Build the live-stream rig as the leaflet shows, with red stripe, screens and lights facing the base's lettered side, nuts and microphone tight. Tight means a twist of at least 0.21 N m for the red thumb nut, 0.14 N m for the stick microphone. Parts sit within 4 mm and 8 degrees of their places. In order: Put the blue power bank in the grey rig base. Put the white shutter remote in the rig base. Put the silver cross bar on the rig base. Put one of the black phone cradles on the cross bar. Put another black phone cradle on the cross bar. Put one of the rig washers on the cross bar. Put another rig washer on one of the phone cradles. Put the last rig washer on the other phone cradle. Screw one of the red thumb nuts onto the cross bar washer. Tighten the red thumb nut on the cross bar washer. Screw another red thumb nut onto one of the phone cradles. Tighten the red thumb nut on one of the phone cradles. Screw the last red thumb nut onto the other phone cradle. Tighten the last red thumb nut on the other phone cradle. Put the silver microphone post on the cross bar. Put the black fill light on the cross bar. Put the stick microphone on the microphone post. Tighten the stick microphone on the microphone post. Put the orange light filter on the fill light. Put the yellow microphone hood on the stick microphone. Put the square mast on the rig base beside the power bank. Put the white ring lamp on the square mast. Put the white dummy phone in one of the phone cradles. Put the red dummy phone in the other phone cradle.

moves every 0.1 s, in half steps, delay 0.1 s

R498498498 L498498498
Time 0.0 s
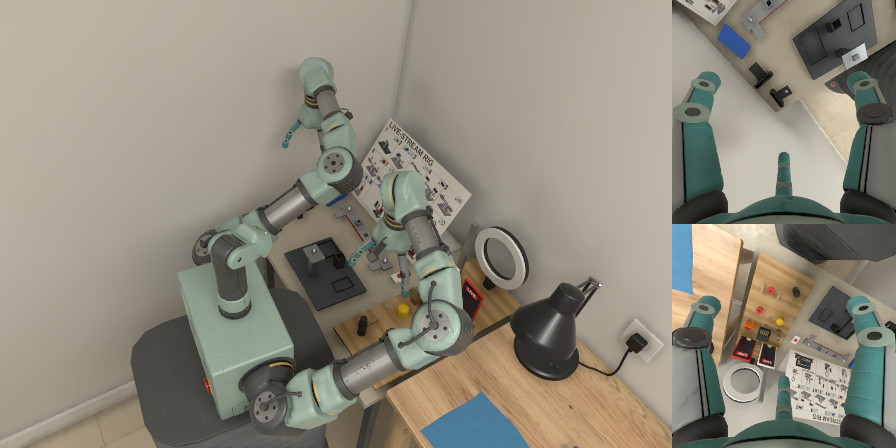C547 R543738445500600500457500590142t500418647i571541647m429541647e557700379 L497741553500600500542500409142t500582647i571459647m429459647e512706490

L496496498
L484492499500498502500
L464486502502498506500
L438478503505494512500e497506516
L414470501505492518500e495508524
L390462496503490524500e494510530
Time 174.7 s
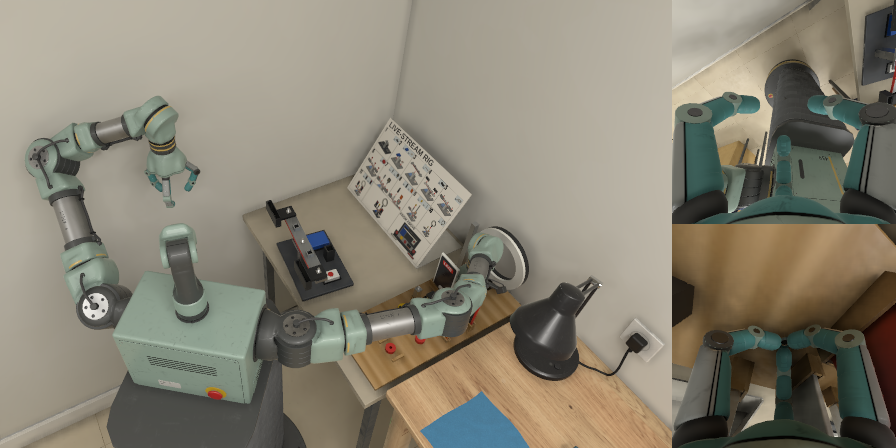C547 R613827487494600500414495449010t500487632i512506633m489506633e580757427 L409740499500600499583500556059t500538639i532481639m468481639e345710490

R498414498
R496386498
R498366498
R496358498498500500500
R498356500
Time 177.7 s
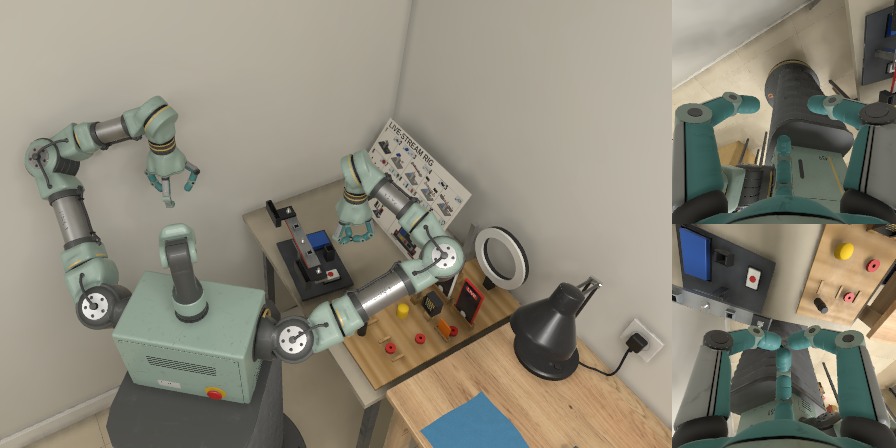C547 R521762484499600495529496404010t500487632i511507632m489506633e570724441 L409740499500600499583500557059t500538639i532481639m468481639e345710490

R426574496498452502500
R440590495498454502500
R454594494498462502500
R468588496500472502500i496497497m505497496
R482572497500484500500
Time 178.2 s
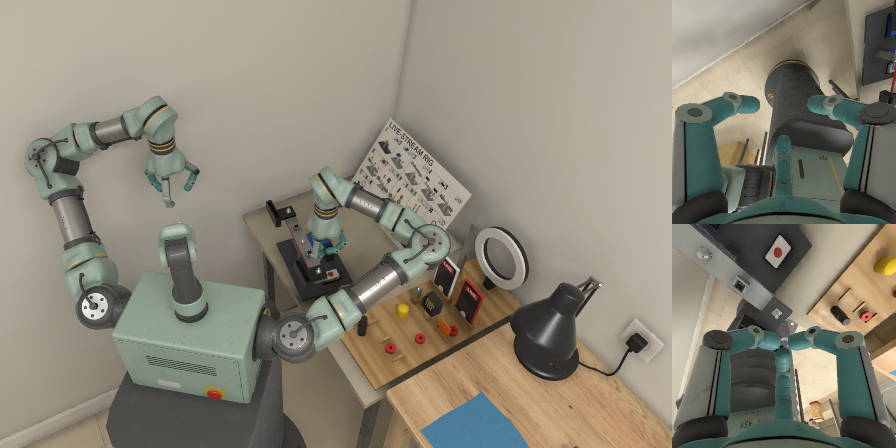C547 R506778484501600494560495420010t500487632i511507632m488505633e565731453 L409740499500600499583500557059t500538639i532481639m468481639e345710490

R492554496
R498532498
hold
hold
hold
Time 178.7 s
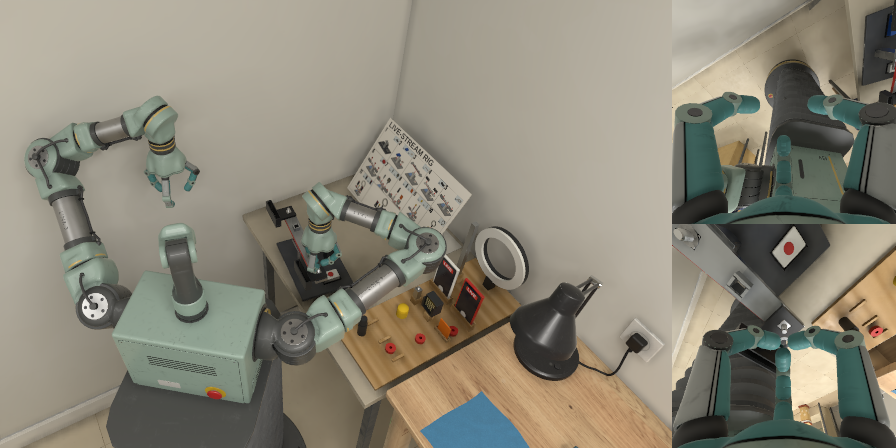C547 R503789484501600494565495424010t500487632i511507632m489505632e565737456 L409740499500600499583500557059t500538639i532481639m468481639e345710490

Ri497497497
hold
hold
hold
hold
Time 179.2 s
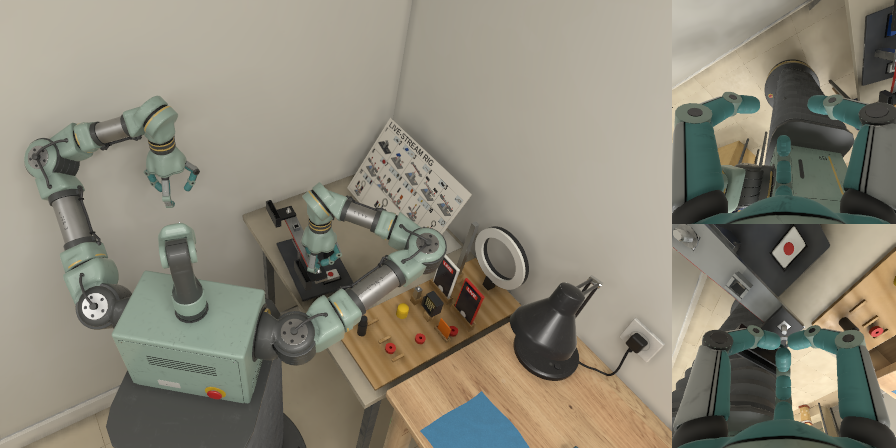C547 R504789484501600494565495424010t500487632i511507632m489506632e565737456 L409740499500600499582500557059t500538639i532481639m468481639e345710490

hold
hold
R502500498
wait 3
Ri497496498m504498498
hold
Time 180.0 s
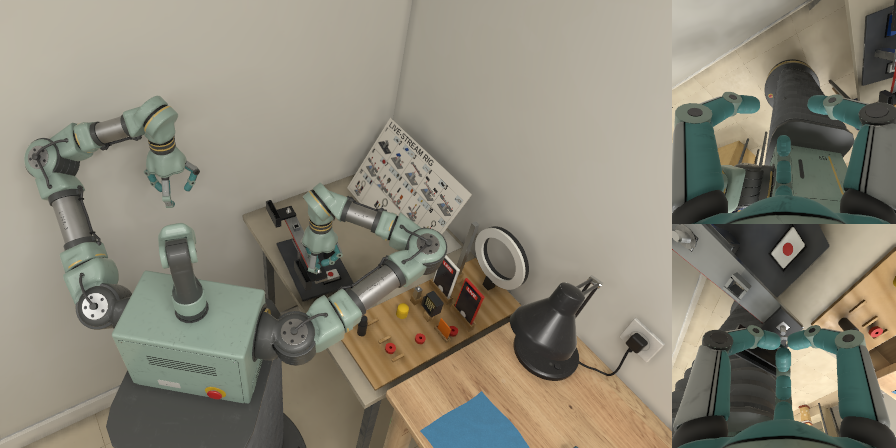C547 R504789484501600494565495424010t500487632i511507632m489506632e565737455 L409740499500600499583500557059t500538639i532481639m468481639e345710490

hold
R498504500500502500500
R500510500502504502500
R500514502
R500514502502504500500
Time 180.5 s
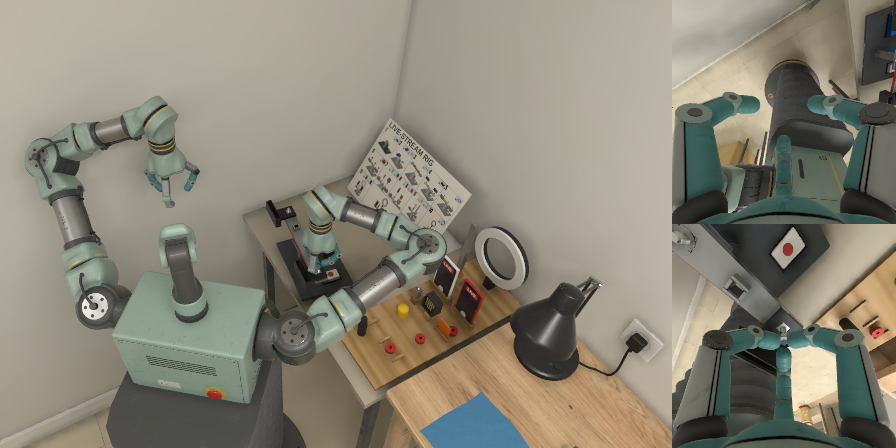C547 R504790484501600494564495424010t500487632i512505633m489506632e565738455 L409740499500600499583500557059t500538639i532481639m468481639e345710490

R498510500500504500500
R498506498
R498502496t500504498i495498497m503497497
R500502496
R498502494
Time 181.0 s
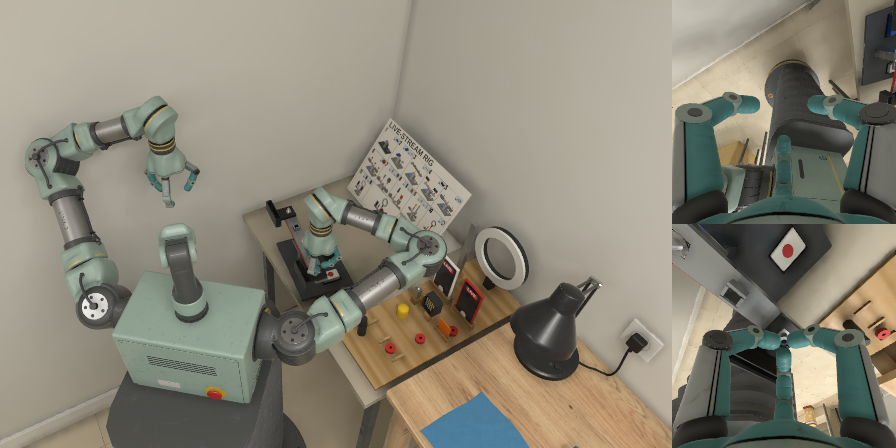C547 R504793484500600495563496422010t500487632i512505633m489506632e566740455 L409740499500600499583500557059t500538639i532481639m468481639e345710490

R498502494
R498504496
R500504500
hold
hold
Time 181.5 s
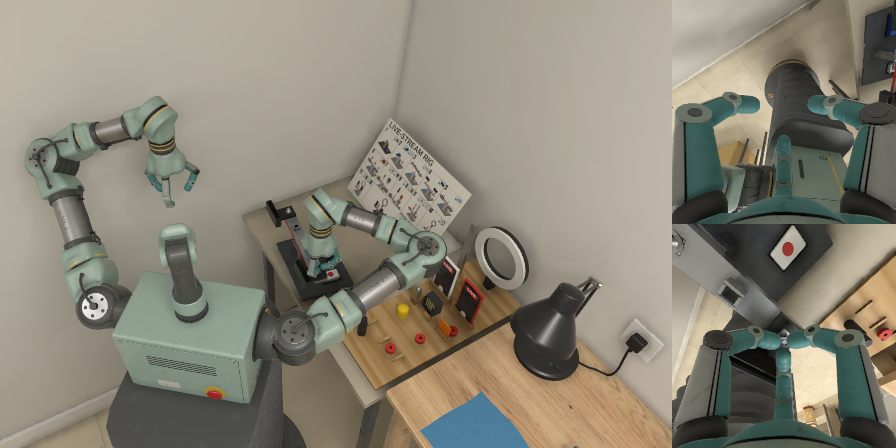C547 R504794484500600495562496422010t500487633i512506633m489506632e566741455 L409740499500600499583500557059t500538639i532481639m468481639e345710490

hold
R498504498
R498510498
R498512498
R500506498t500503498i497499498m503497498
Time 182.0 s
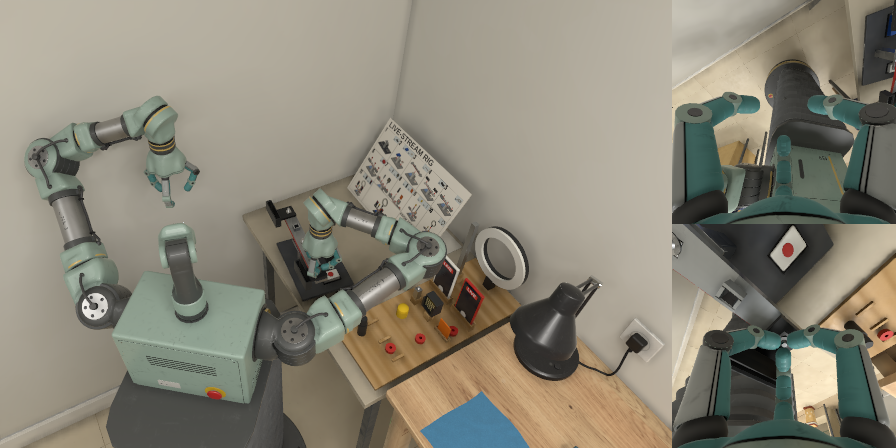C547 R504795484500600495562496422010t500487633i512506633m489506632e566741456 L409740499500600499583500557059t500538639i532481639m468481639e345710490

Rt500501499i499499499m501499499
Rt500499500i501500500m499500500
Rt500498500i502501500m498501500
Rt500496500i503502500m497502500
Rt500495500i504503500m496503500
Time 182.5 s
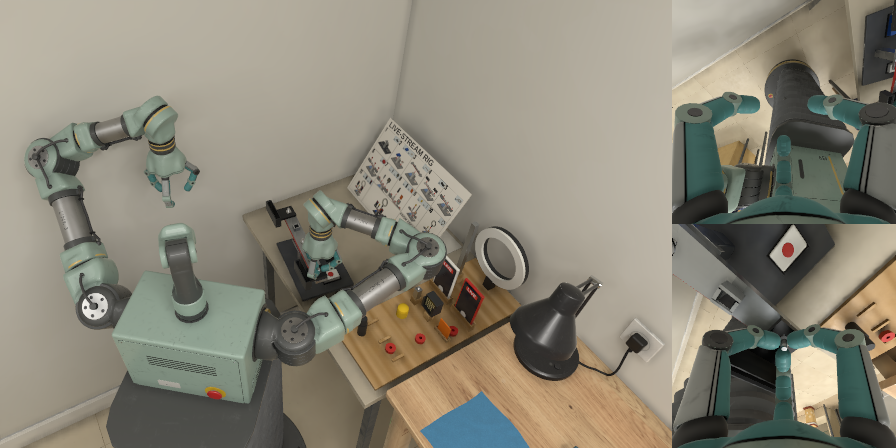C547 R504796484500600495562496422011t500486633i513506633m488506632e566742456 L409740499500600499583500557059t500538639i532481639m468481639e345710490

Ri503502500
hold
hold
hold
R498470498
R498442498
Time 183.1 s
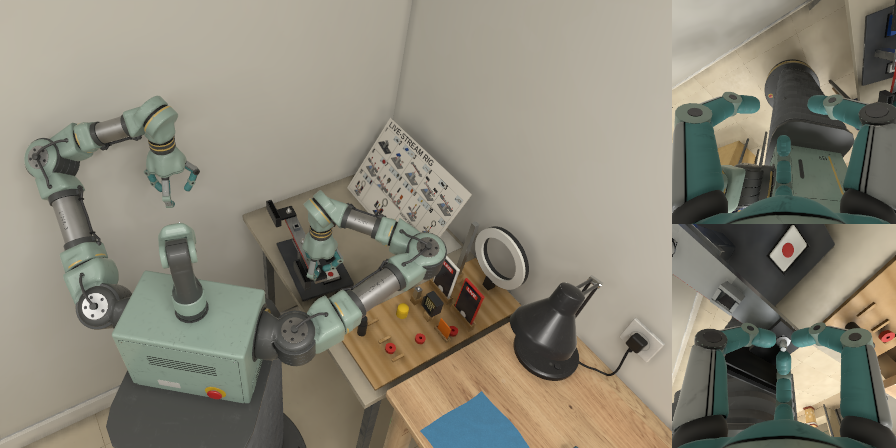C547 R504796484500600495562496422020t500481633i516508633m485509632e566742456 L409740499500600499583500557059t500538639i532481639m468481639e345710490

R498418498
R498414496
R500424496i500501500
R500440498
R500464498
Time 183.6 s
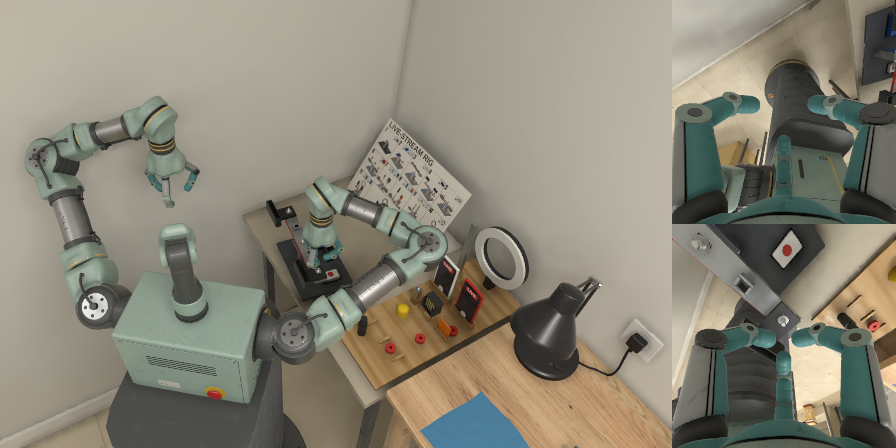C547 R504782484500600495563496422021t500481633i516509633m484509632e565733455 L409740499500600499582500557059t500538639i532481639m468481639e345710490

hold
hold
hold
hold
Rt500493506i506504506m493504506
Rt500477514i523513515m476514516
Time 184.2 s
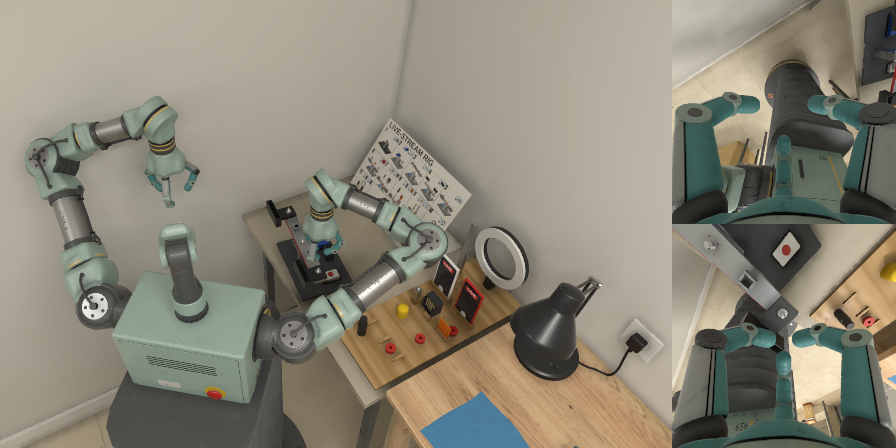C547 R504777484500600495562496422021t500481633i516509633m484509632e564731454 L409740499500600499583500557059t500538639i532481639m468481639e345710490

Rt500457516i539523516m460523516
Rt500451508i546526507m455527507
Rt500465501i531518500m469518500
Rt500478496i518510496m482511496
hold
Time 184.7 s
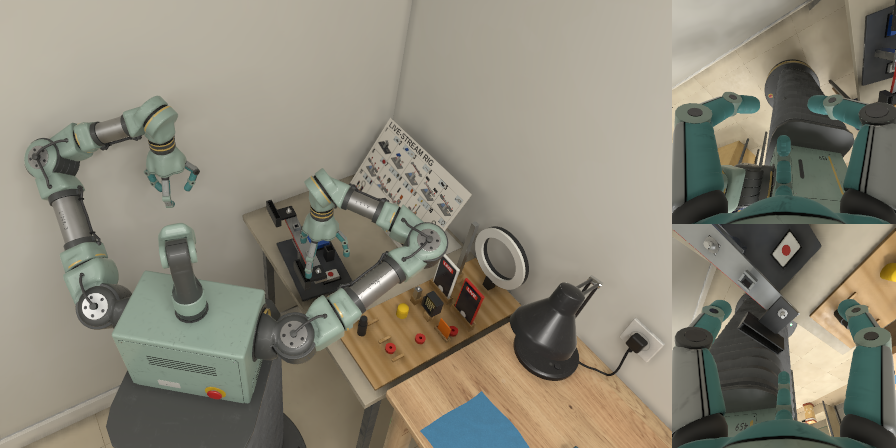C547 R504777484500600495562496422135t500425649i566538648m434538648e564731454 L409740499500600499583500557059t500538639i532481639m468481639e345710490

Rt500495499
Rt500498500
R500492498m499500500 L500494498
R500484498e498486502 L500486498e502490502
R498472498t500501500e498474502 L500472496e502476502
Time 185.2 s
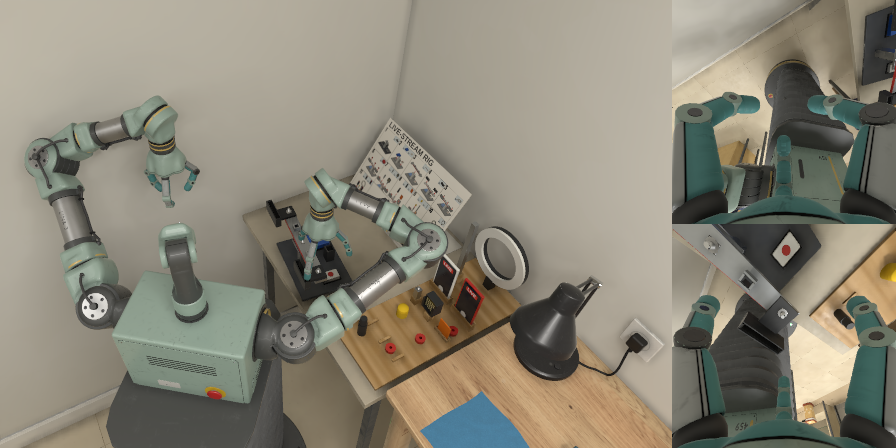C547 R504777484500600495563496422142t500417647i570540646m429541646e564731454 L409740499500600499583500556059t500538639i532481639m468481639e345710490

R498460498e498460502 L498458496e500462504
R498448498e498452502 L498448496e500452502
R500438498e498444502 L498438498e502444500
R500434498e498442500 L500434498e504440498
R500438498e498444502 L500438498e504442498
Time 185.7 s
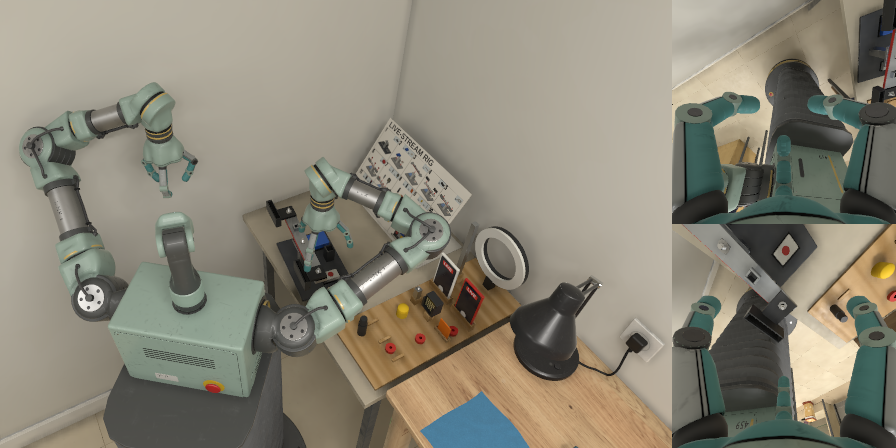C547 R504767484500600495563496422142t500418647i570540646m429541646e564722454 L409730499500600499583500557059t500538639i532481639m468481639e345701490

R500442498e498446502 L500444498e502446500
R498446498e498448502 L500446498e502448502
R498448498e498450502 L498448498e500450504
R498446496e498448502 L498446496e500450504
R500444496e500448502 L498446496e500448502
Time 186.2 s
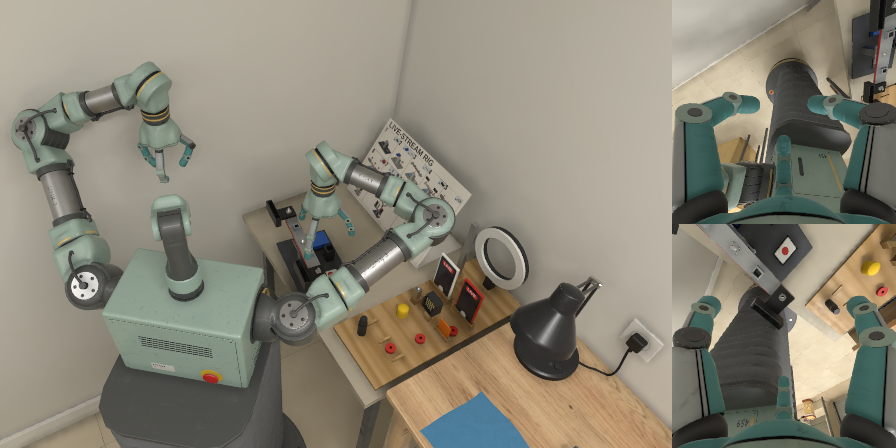C547 R504756484500600495562496422142t500418647i570540646m429541646e564710454 L409718499500600499583500556059t500538639i532481639m468481639e345689489

R500442496e498446502 L500444496e502446502
R500442498e498446502 L500442498e502446502
R498442498e498446502 L500442498e502446502
R498446498e498448504 L500446498e502450502
R498448498e498450502 L498448496e502450502
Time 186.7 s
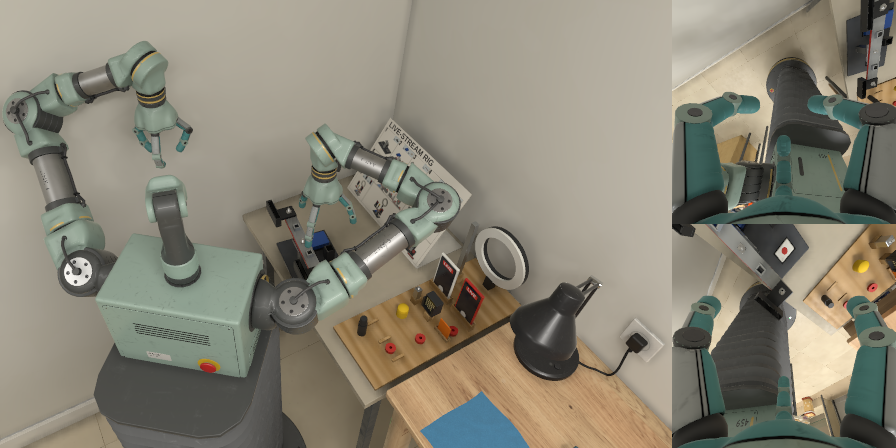C547 R504744484500600495562496422142t500418647i570540646m429541646e564699454 L409707499500600499582500557059t500538639i532481639m468481639e345678489

R500450498e498452502 L498450496e500452502
R500448498e498450502 L498448496e502450502
R500448498e500450502 L500448498e502450502
R498448496e498450502 L500448498e502452504
R498448496e498452504 L500448498e502452504
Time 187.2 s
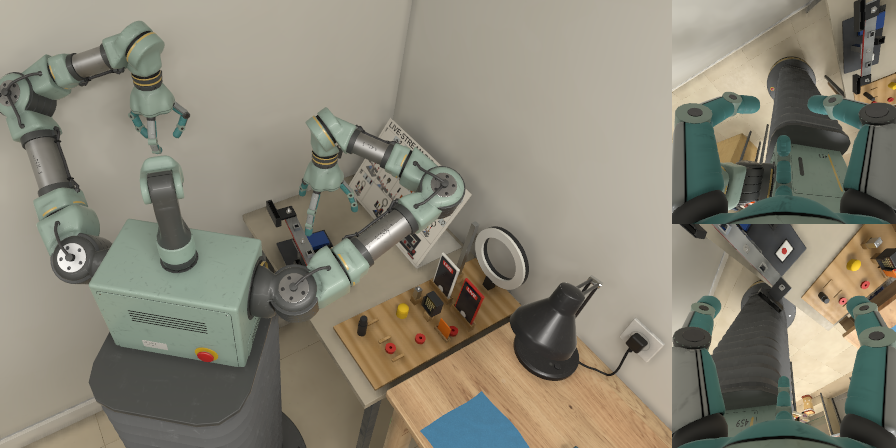C547 R504733484500600495562496422142t500418647i570540646m429541646e564688454 L409696499500600499583500557059t500538639i532481639m468481639e345667489

R498452496e500454504 L500454496e500454506
R500462498e500460504 L500462496e498462508
R500474498 L498476496e498474506
L498488498
hold
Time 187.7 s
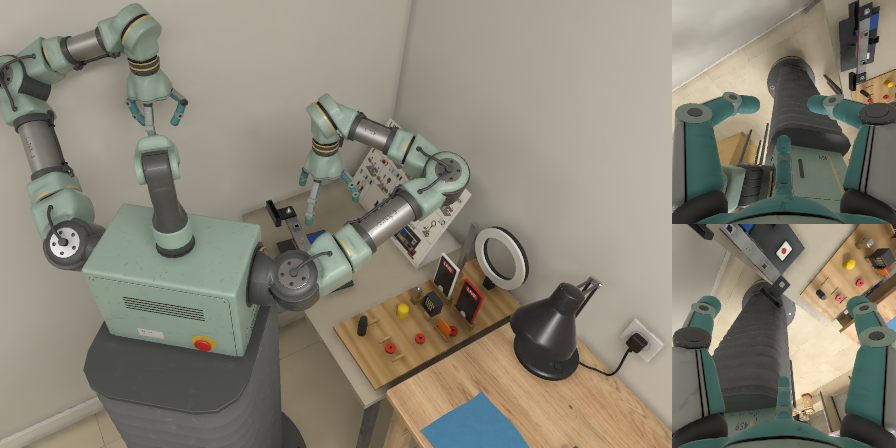C547 R504725484500600495562496422142t500418647i570540646m429541646e564678454 L409688499500600499582500557059t500538639i532481639m468481639e345658490

hold
hold
hold
hold
B498502500
B491510499
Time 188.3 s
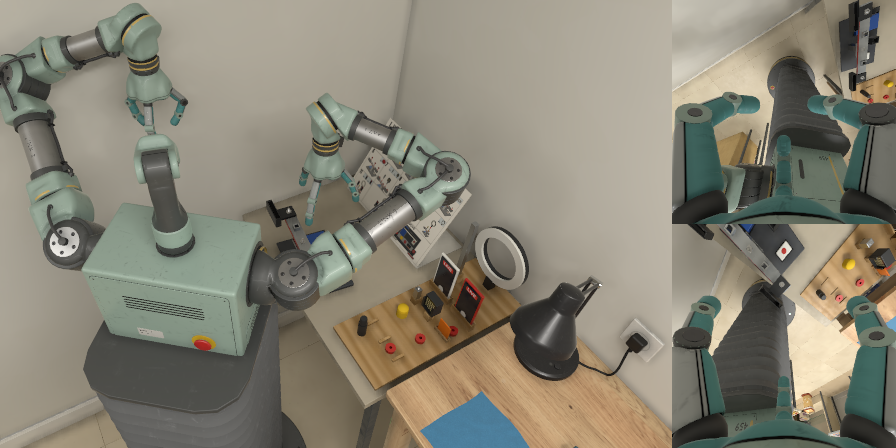C547 R504725484500600495562496422142t500418647i570540646m429541646e564678454 L409688499500600499582500557059t500538639i532481639m468481639e345657490

B482521498
B477528497
B479526497
B487516498
hold
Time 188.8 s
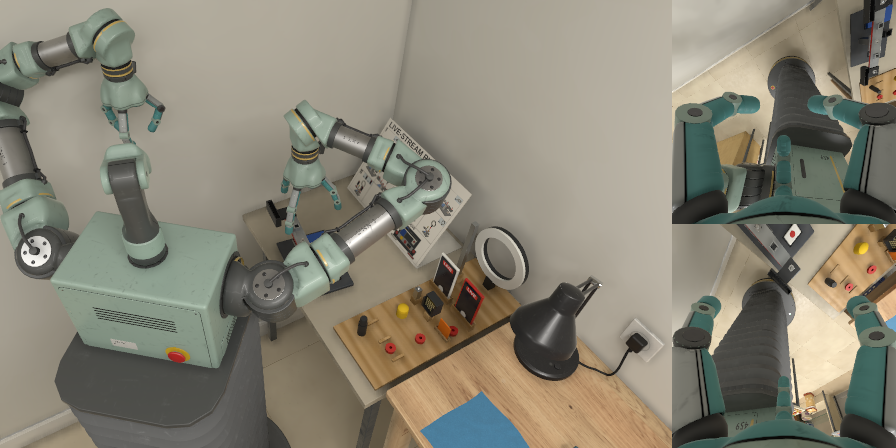C547 R491724475501600495562496422142t500418647i571541646m429541646e553678447 L395688490501600500583500556059t500538639i532481639m468481639e334657483

hold
hold
hold
hold
hold
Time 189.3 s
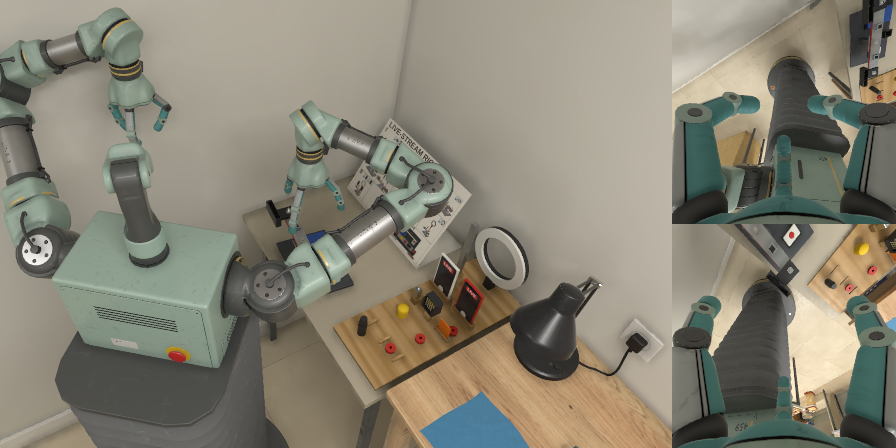C547 R495726478499600494562496421142t500418647i571541646m429541646e553678445 L400688494499600499583502556059t500538639i532481639m468481639e334657484

hold
hold
hold
hold
hold
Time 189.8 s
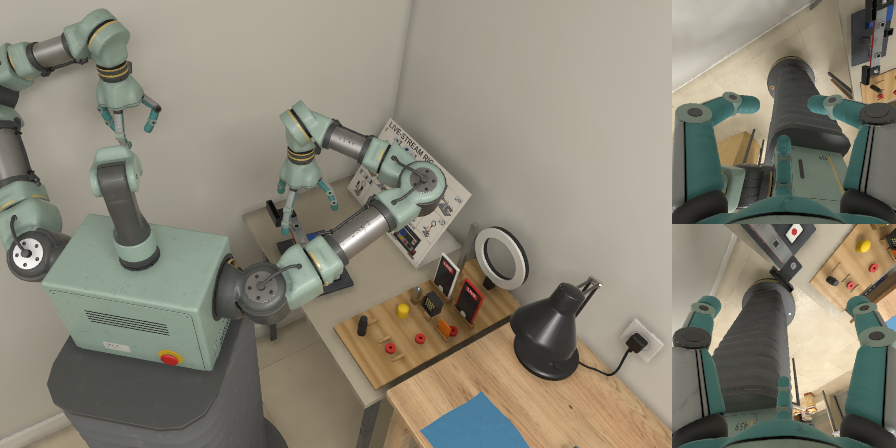C547 R491725476500600495562496422142t500418647i571541646m429541646e552678445 L396688491500600499583500556059t500538639i532481639m468481639e333657483

hold
R519524483502498500500t500506500i494497500m506497500
R538554470502496500500t500512500i489494500m511494500
R562582459502494500500t500511500i490494500m510494500
R574594456502492500500t500509500i490494500m510494500
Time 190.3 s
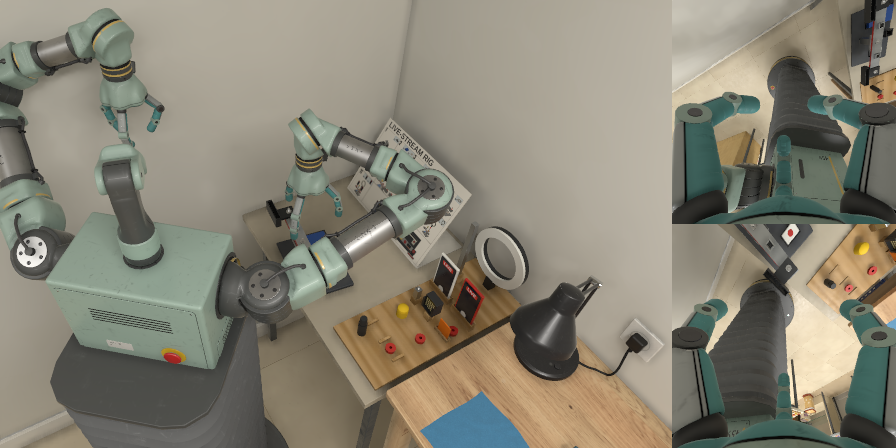C547 R496730474500600495563496422129t500427647i562536647m437536647e555681443 L397688492500600499583500556059t500538639i532481639m468481639e333657483

R582600456502492500500t500506500i490494500m510494500
R582604456502492500500t500505500i490494500m510494500
R580602454502492500500t500505500i490494500m510494500
R578602452502492500500t500507500i490494500m510494500
R578600452502492500500t500508500i490494500m510494500
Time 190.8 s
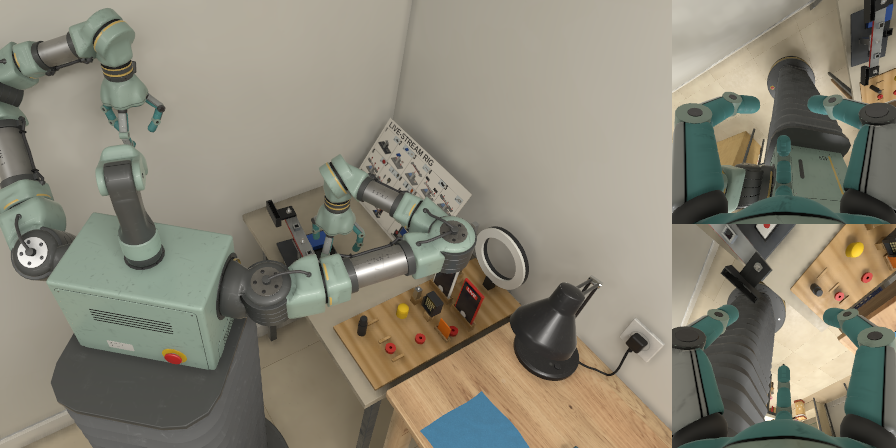C547 R514752465500600496567497426099t500437647i548527647m452528647e566694424 L398688492500600499583500556059t500538639i532481639m468481639e333657483

R578600452502492500500t500509500i490494500m510494500
R578600454502494500500t500509500i490494500m510494500
R578602456502494500500t500509500i489494500m511494500
R580602456504492500500t500508500i489494500m511494500
R580602456504492498500t500511500i489494500m511494500
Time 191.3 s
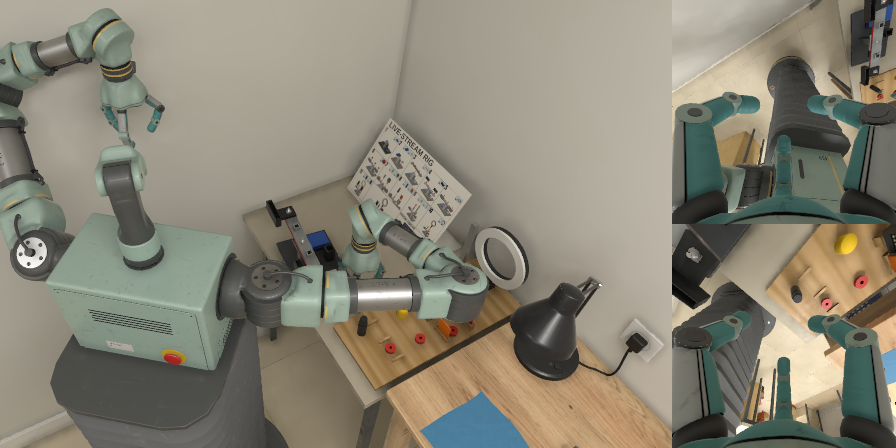C547 R530775455499600497571499430067t500451647i532518647m467519647e571704402 L397688491500600499583500556059t500538639i532481639m468481639e333657483

R578600454504492498500t500512500i495497500m506497500
R578600454502492498500t500513500i495497500m505497500
R578600454502492500500t500513500m504498500
R576600456502494500500t500504498i494497498m506497498
R564596461502494500500t500511496i484491493m516491493
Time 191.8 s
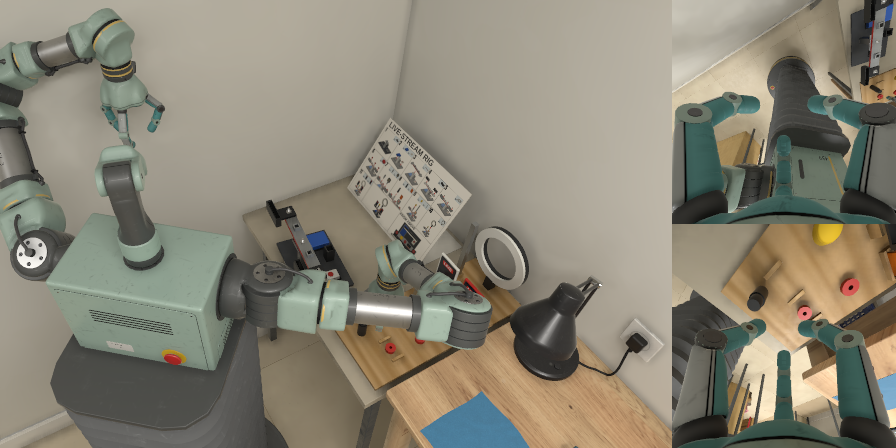C547 R548797446500600499575499434040t500470647i523513647m477513647e570706389 L397688491500600499583500556059t500538639i532481639m468481639e333657483

R547588471t500503499i497498499m503498499
R525572483t500510498i492495497m508495497
R510554491t500498502i508505503m492505503
R502530496502500500500t500498502i507504503m493504503
hold
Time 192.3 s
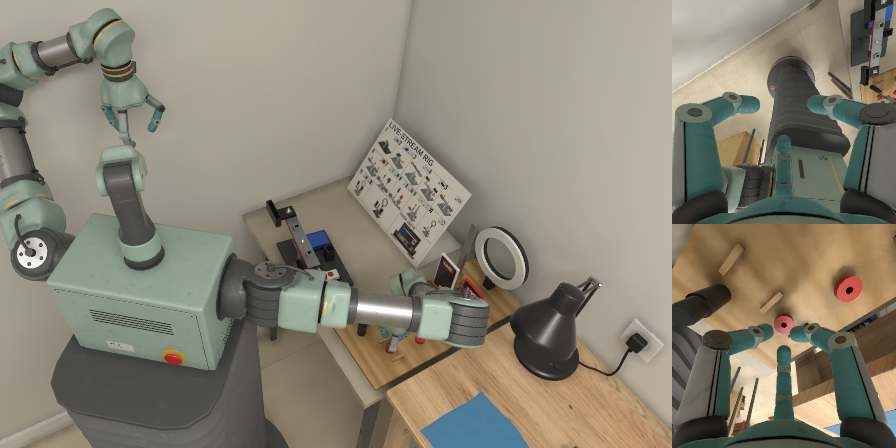C547 R556814441500600499577500436026t500476645i517510644m483510644e570709390 L398688492500600499583500556059t500538639i532481639m468481639e333657483

hold
hold
hold
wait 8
R496496500
hold
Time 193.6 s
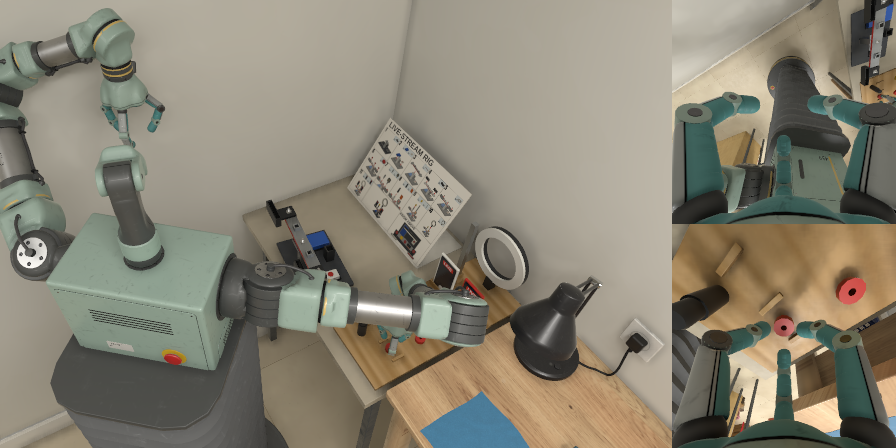C547 R556815442499600500577501436035t500474647i522512647m478513647e570709390 L397688492500600499583500556059t500538639i532481639m468481639e333657483

hold
hold
hold
R496514496500500498500
R496530494
R496540494
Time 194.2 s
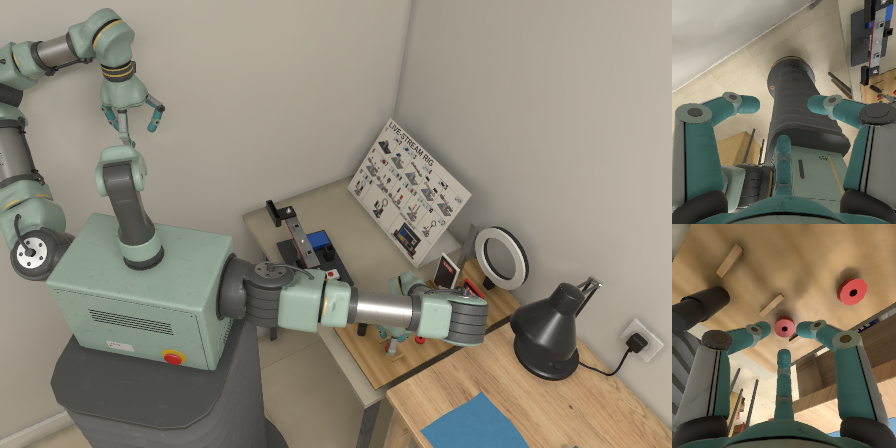C547 R556816442500600500577500436035t500474647i522512647m478513647e570709391 L397688492500600499583500556059t500538639i532481639m468481639e333657483

R498536496
R498524496e499510526
hold
hold
hold
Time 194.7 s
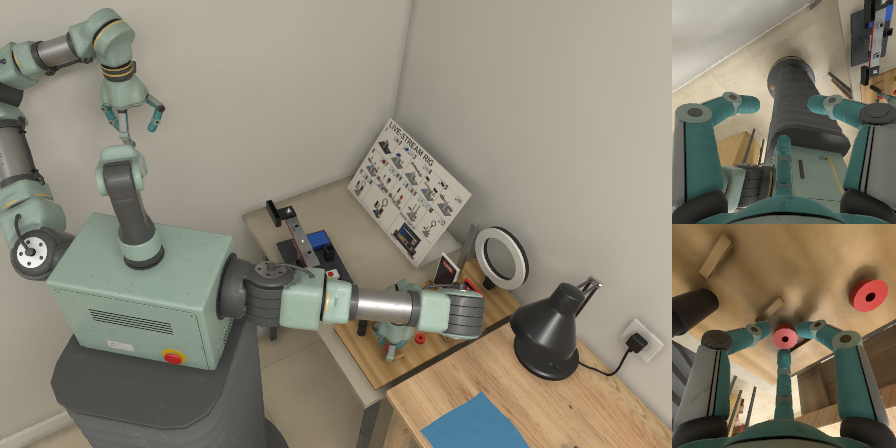C547 R555823441500600500577500436035t500474647i522512647m478513647e570712395 L398688492500600499583500556059t500538639i532481639m468481639e333657483

hold
Rt500505500i496498500m504498500
Rm504497500
Rt500505500i495497500m505497500
Rt500504498i496497498m504497498
Rt500510496i488493494m512493494
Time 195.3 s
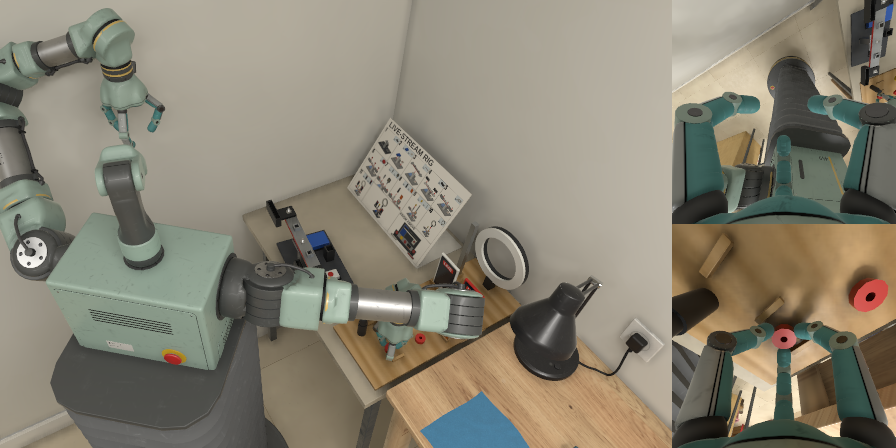C547 R555823441500600500577500436027t500478647i519511647m481511647e570712396 L397688492500600499583500556059t500538639i532481639m468481639e333657483

Rt500515493i481489489m519489489
hold
hold
R498470500500498500500m517491491
R496440500500496500500i483490491
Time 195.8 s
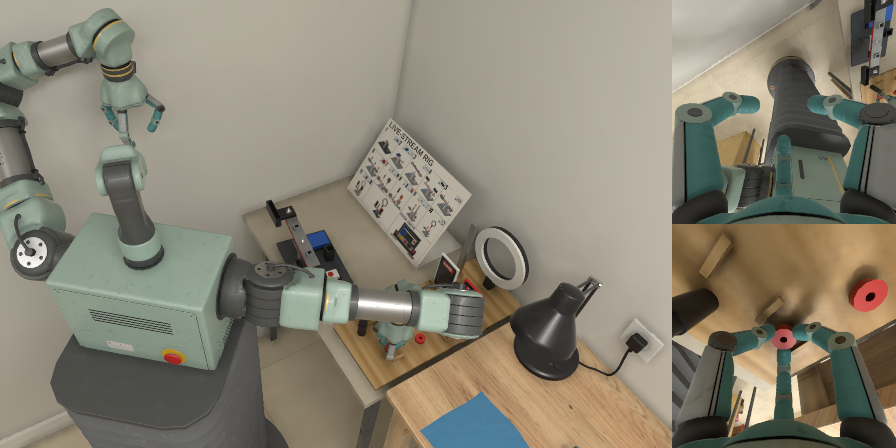C547 R555823441500600500577500436023t500480646i517510646m483509646e570712396 L397688492500600499583500556059t500538639i532481639m468481639e333657483

R490406509500486500500m516491491
R485386513500474500500
R479374519500464500500
R475368523500458500500
R470372532500456500500
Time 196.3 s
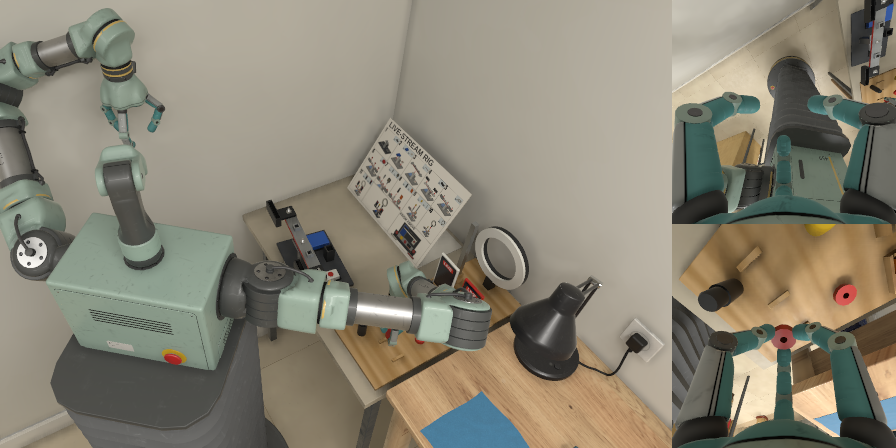C547 R554805443500600500584500446023t500480646i517510646m483510646e570707387 L397688491500600499583500556059t500538639i532481639m468481639e333657483

R464380538500454500500
R453398551500452500500
R441418563498452500500
R428444578498452500500
R419464588500454500500e501500628
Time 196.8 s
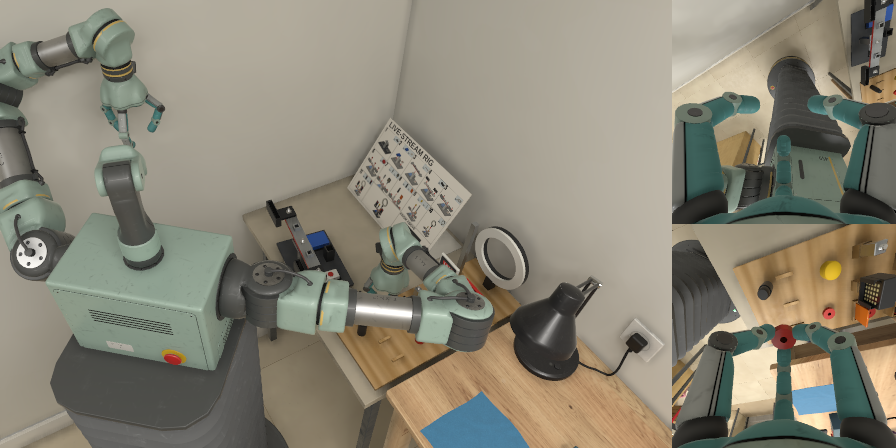C547 R546781452500600501597500477023t500480646i517510646m483510646e570704389 L397688491500600499583500556059t500538639i532481639m468481639e333657483

R411482597500454500500e491498641
R407490601500456500500e482494649
R407496601500456500500
R407496601502456502500
R405498601502456502500
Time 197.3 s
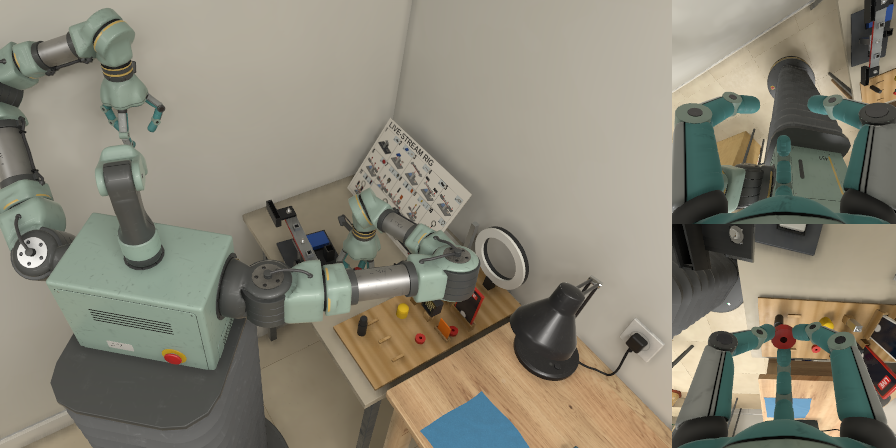C547 R528777473500600500599500511023t500480646i517510646m483510646e568704417 L397688492500600499583500556059t500538639i532481639m468481639e333657483

R405498601502456500500t500513494i484490491m515490491
R405498601500456500500
R407496601500456500500
R407496601500456500500
R411500597502456500500
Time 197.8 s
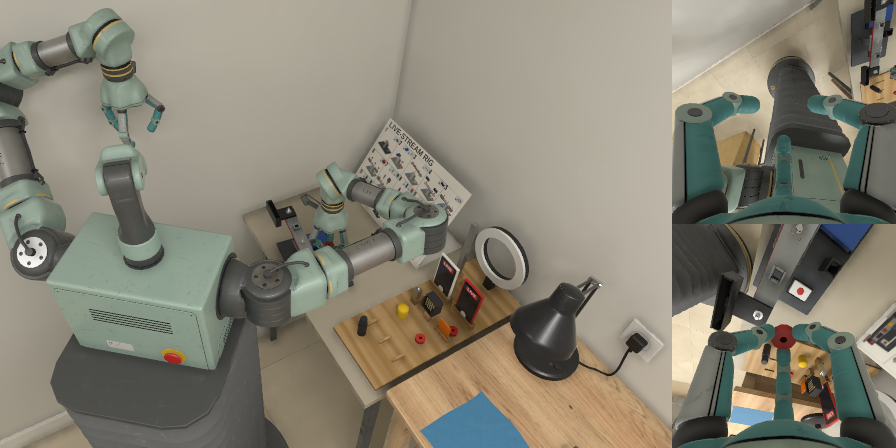C547 R508777495500600500591500542023t500480646i517510646m483509646e556704445 L397688492500600499583500556059t500538639i532481639m468481639e333657483

R422512582502462500500
R441526563502472502500
R464536536502484502500 L500498496
R485538515
R496526502
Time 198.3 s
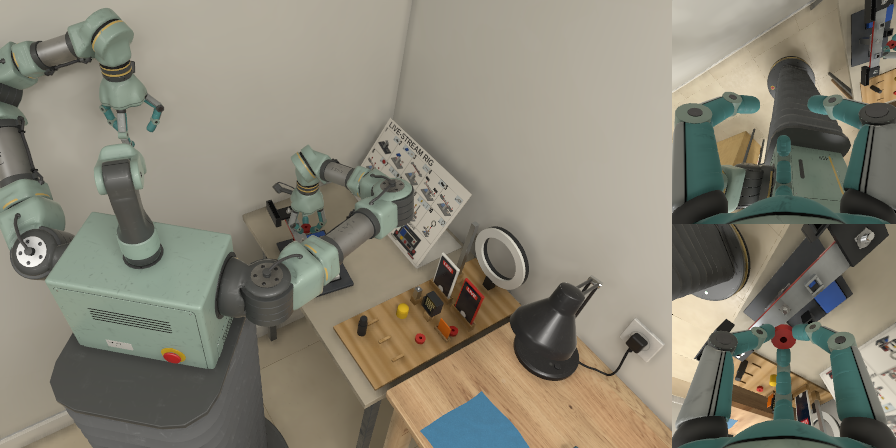C547 R493781512500600500577501563023t500480646i517510646m483509646e542706463 L397688492500600499583500556059t500538639i532481639m468481639e333657483

hold
hold
R500498498
hold
hold
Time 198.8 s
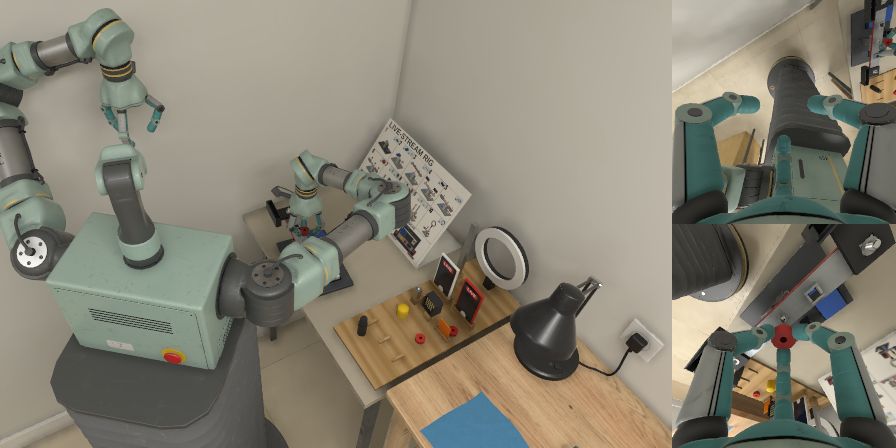C547 R493784513499600500577500564023t500480646i517510646m483509646e541708463 L397688492500600499583500556059t500538639i532481639m468481639e333657483

hold
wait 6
R496498496
R492498496t500514493i484489491m516491491
hold
R494496498
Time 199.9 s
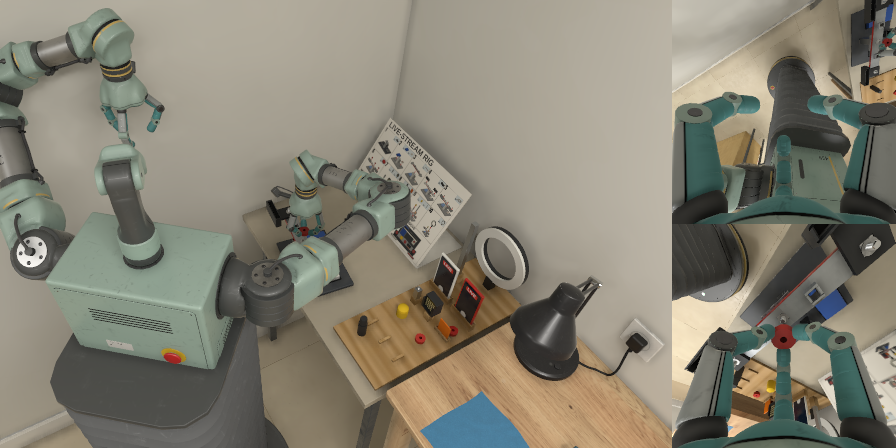C547 R492785513499600500577500564023t500480646i517510646m483509646e541708463 L397688492500600499583500556059t500538639i532481639m468481639e333657483

hold
Rt500515493i483488490m516490491
hold
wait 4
R500508498500498502500
R498518498
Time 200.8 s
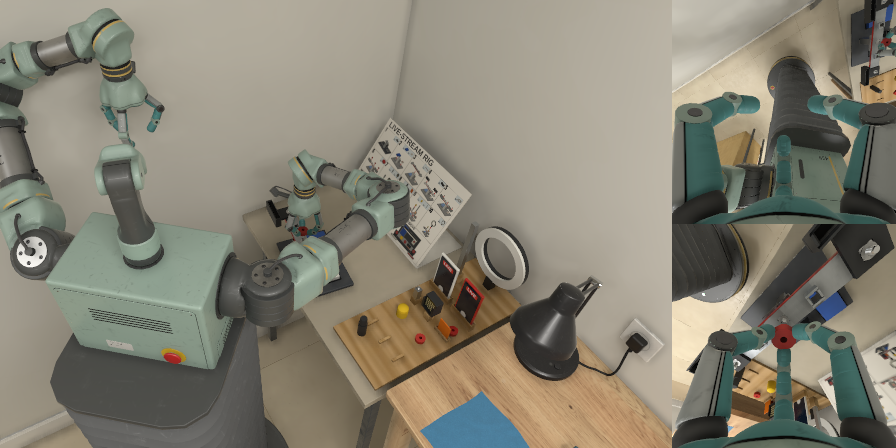C547 R492784513499600500577500564023t500480646i517509646m483509646e541708464 L397688492500600499583500556059t500538639i532481639m468481639e333657483

R498524498502500502500
R498524498
R498516498
R500510498
R500504496
